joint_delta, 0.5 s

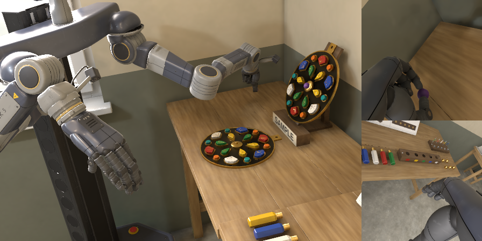R joints 69 85 -50 100 74 -97 22, 478 -349 314, 0 0 -100, 100 0 0, 96, tips 15 -12 123, 21 106 124, 4 106 125, -13 107 122, -28 104 102. L joints 9 68 85 73 -89 -56 36, 360 647 43, 0 0 -100, 36 -93 0, 6, tips 18 -31 107, 18 -61 108, 7 -44 67, -10 -41 59, -22 -41 54. Torso joints 526. Base. Camera 969 -790 752, -51 72 -47, 84 52 -12

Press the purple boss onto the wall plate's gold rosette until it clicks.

R501498499502499501500500 L238474532662474429592494t500489495i503513494m500499497r499498497l500499498 T501 B500500500
